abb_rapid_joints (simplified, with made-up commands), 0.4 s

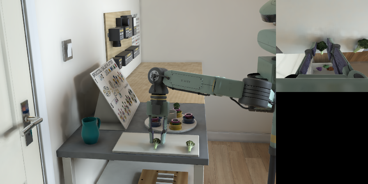R joints -75 109 82 105 84 98 68, 680 217 39, 4 25 -97, -99 15 0, 31. Torso joints 533. Base. Camera 647 1368 545, 9 -96 -26, -100 -8 -3
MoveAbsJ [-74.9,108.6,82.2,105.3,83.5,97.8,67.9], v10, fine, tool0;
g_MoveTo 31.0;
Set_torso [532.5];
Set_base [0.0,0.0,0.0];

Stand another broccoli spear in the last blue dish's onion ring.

MoveAbsJ [-76.1,108.0,73.5,97.4,67.9,102.9,67.9], v200, fine, tool0;
g_MoveTo 21.5;
